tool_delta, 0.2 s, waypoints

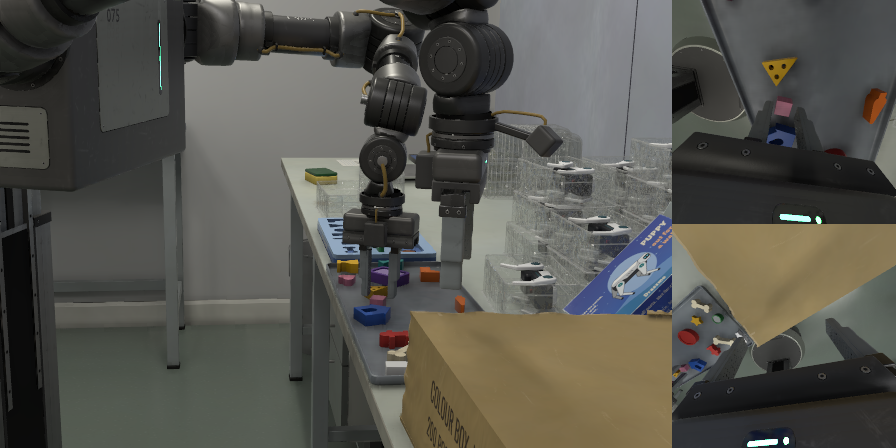R 130 248 926, 0 100 0, -22 0 -98, 110. L 74 415 1379, -1 100 0, 96 0 -29, 31. Camera 452, 0 22 98, 100 -2 0

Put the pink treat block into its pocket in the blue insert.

R500500500 L500499507500500500469
